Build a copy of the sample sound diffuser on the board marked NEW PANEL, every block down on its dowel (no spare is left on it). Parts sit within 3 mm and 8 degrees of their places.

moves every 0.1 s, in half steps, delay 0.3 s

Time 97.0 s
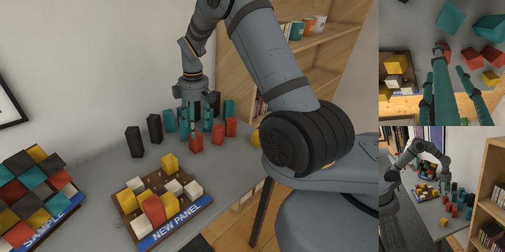C535 R500610404499600500518500598072e521502360

R500502500
R500516500
R500530500
R500536500
R500532500
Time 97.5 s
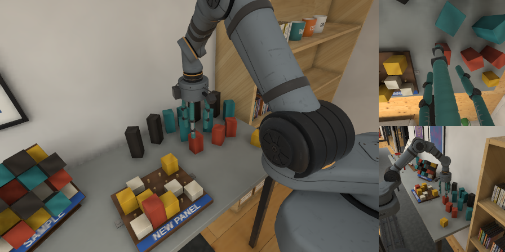C535 R500610404499600500519500598072e520503361

R500528500
R500520500
R500512500
hold
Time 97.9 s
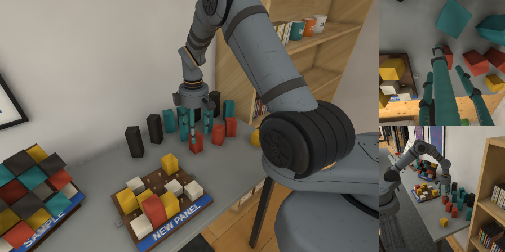C535 R500618404499600500518500598072e519507363

hold
R500498500500500500460
R500500500
hold
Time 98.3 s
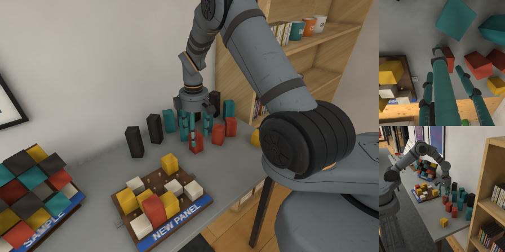C535 R500620404499600500519500598072e519507364

hold
hold
hold
hold
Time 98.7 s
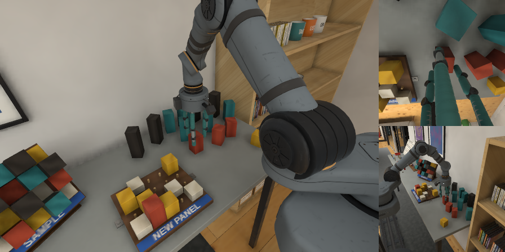C535 R500620404499600500519500598053e519507364

hold
hold
hold
R500490500e501500492
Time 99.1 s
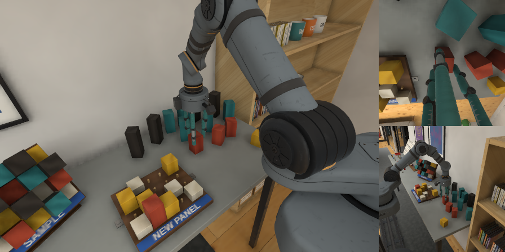C535 R500620404499600500519500598051e519507364

R500476496
R495458486
R494446472
R489442451
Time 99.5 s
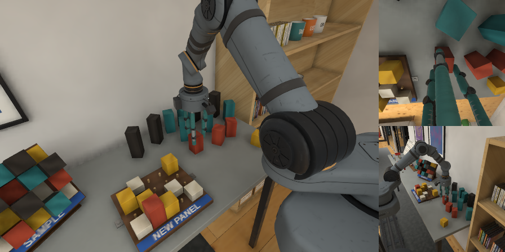C535 R500619404499600500519500598051e519506362

R485444429500498498500
R482452409
R479462399498496498500
R477472395
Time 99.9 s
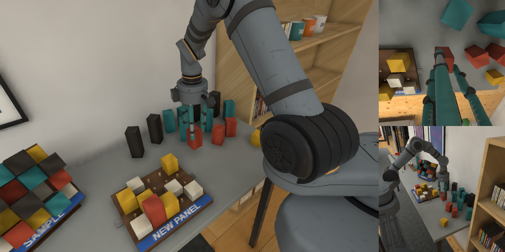C535 R498607396499600501518499598051e520498350

R479480397498498500500
R479492405498498500500
R482504417
R488520441
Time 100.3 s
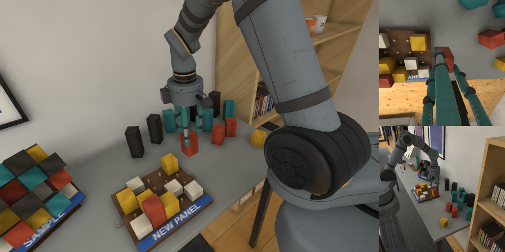C535 R493599374499600501516499599051e521490332

R491532462498498500500
R497532480
R499524492
R500512498
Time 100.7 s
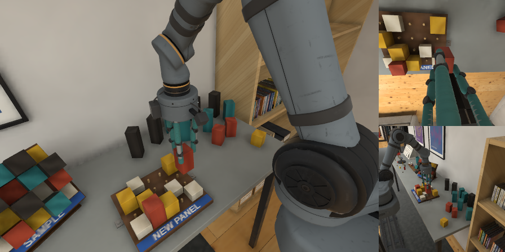C535 R490602359500600500515500599051e519490325

hold
hold
hold
R502506502500502500500
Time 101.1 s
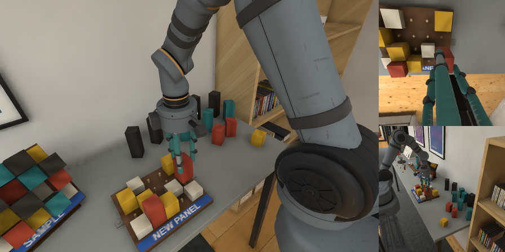C535 R489606357499600500515500599051e518491326

R502514502502504500500
R502518502
R500518500500500500500
R498518498
R498518498
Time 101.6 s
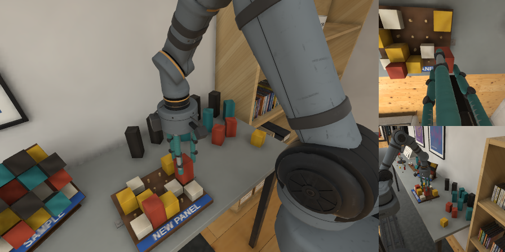C535 R490608357499600500516500599051e517492326

R500520498
R500522498e494518500
R500520500e494516502
R502518498
